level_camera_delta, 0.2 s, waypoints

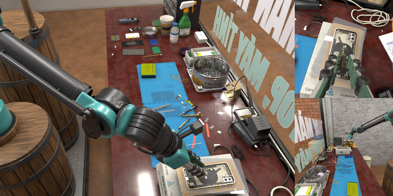R 146 619 364, 60 80 7, 13 0 -99, 20. Camera 802, 0 69 73, 100 0 0

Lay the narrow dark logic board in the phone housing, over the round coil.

R500500502500500500494
